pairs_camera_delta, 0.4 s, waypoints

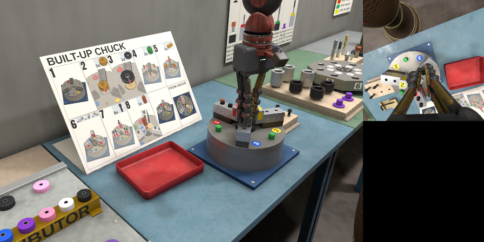R 165 -13 779, -1 89 46, -89 21 -41, 11. Camera 507, 1 -88 -47

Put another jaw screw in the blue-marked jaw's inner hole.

position x=-5 y=+1 z=+0 rotation rx=-0.3 ry=+33.8 rz=+17.8 grip=-2
